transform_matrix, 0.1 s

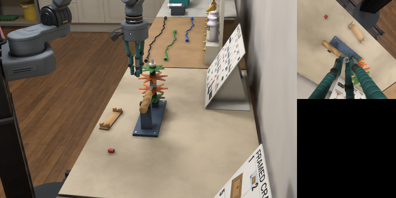R 442 -247 226, -1 0 -100, -80 60 1, 21. Base. Camera 43 -1511 792, 29 84 -46, 94 -35 -4
matrix: -0.604 -0.797 -0.010 0.442 -0.797 0.604 -0.003 -0.247 0.008 0.006 -1.000 0.226; gripper: 0.021
base: 0.000 0.000 0.000

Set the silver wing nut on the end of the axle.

matrix: -0.540 -0.842 -0.007 0.471 -0.842 0.540 0.006 -0.216 -0.001 0.009 -1.000 0.251; gripper: 0.013
